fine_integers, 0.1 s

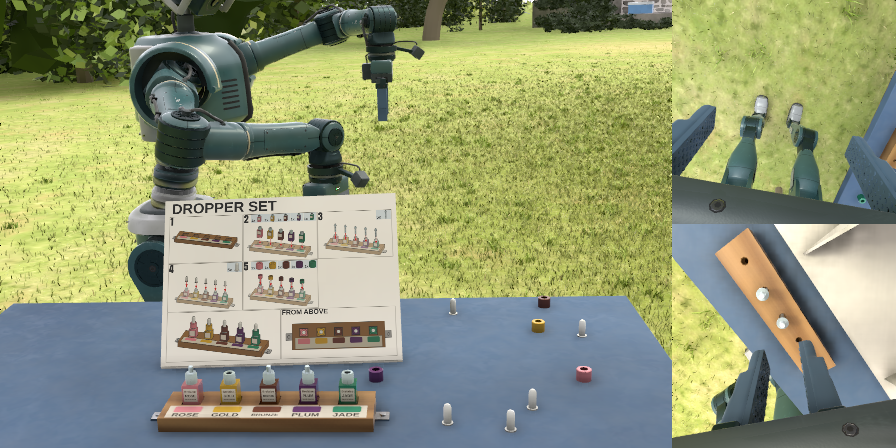R 357 -317 152, 0 0 -100, -36 -93 0, 26. L 461 62 351, 0 0 -100, 0 -100 0, 110. Base. Camera 520 -1946 612, -9 96 -25, 100 8 -4
35714,-31729,15173,-30875,5673,79,2644,46058,6182,35074,31414,13,8,11000,0,0,0

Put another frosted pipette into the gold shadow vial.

35764,-31496,10677,-30857,5660,1,2645,46073,6169,35046,31413,13,3,11000,25,-1,0
